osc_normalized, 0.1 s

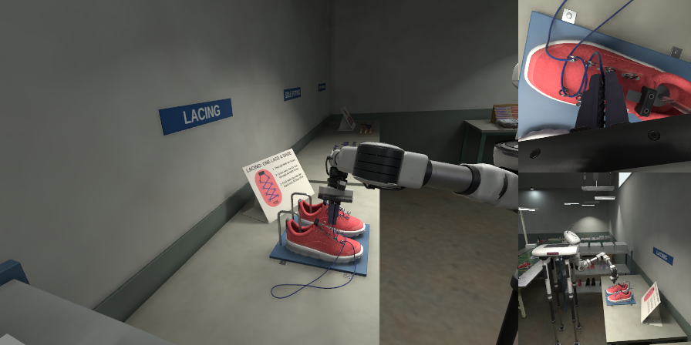R 687 -107 158, 7 35 -93, 85 47 24, 4. Base. Camera 564 745 639, 40 -86 -32, -92 -39 -9

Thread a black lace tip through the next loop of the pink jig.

[0.004, -0.013, -0.022, 0.084, -0.004, -0.200, 1.00, 0.000, 0.000, 0.000]
